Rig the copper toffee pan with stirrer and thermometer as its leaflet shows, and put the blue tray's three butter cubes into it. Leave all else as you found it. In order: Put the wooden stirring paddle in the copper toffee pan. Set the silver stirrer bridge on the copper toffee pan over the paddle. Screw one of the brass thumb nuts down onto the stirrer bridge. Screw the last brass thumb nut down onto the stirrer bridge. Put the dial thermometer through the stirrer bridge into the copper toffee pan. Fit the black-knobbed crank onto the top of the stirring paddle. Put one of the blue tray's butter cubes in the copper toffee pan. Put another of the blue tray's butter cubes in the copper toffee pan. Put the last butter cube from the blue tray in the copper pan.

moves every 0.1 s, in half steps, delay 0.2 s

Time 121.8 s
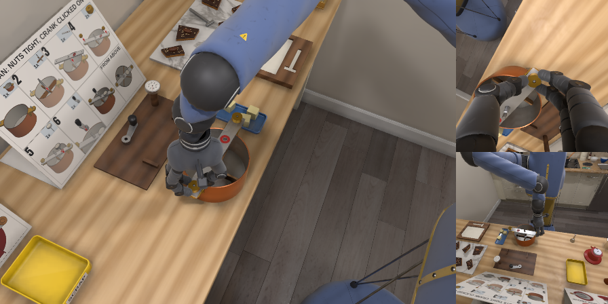C558 R490697348500600500401500490014t500482676i515520677m485518678e563582422

hold
Rt500511496i500493498m500492497
R498496496t500501500i500499500m500499500e500490496
Rt500499500i500501500m500501500e501484493
Rt500498500i500503500m500503500
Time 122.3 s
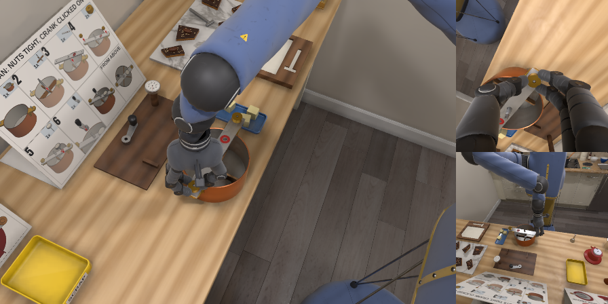C558 R490697349500600500400500491016t500481677i515520678m485518678e563580422

R501498497t500497499i500504500m500504500
Rt500492499i500508500m500507500
Rt500490499i500508500m500508500
Rt500493500i500504500
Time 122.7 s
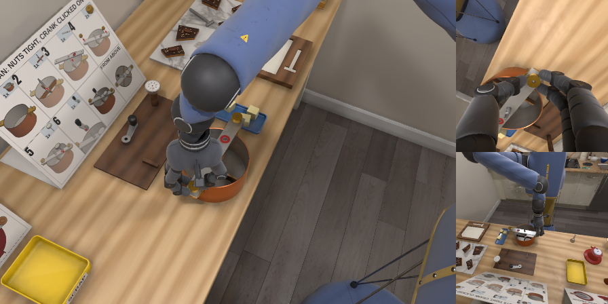C558 R490697348500600500400500490022t500478676i515523678m485521678e564579421

hold
hold
hold
Re501490493
R501496497
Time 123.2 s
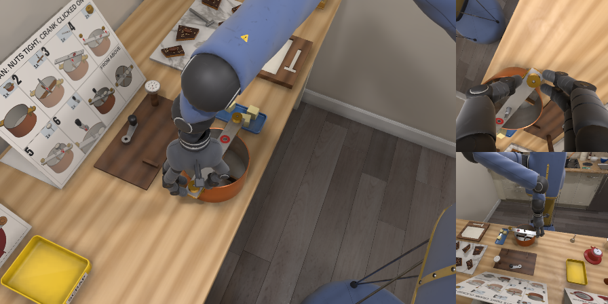C558 R490697348500600500400500490037t500470676i515529678m485528678e564579421

hold
R501498497500490500500
R500498500500468500500
R500496500500444500500
